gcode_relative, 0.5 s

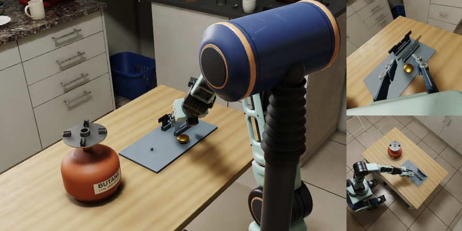R 594 -124 113, 71 -27 -66, -36 -93 0, 52. Base. Camera -485 600 894, 73 -46 -51, -56 -83 -4

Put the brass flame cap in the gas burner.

G91 G1 X1.1 Y-3.7 Z-10.4 A0.0 B-0.6 C-0.2 S52.0
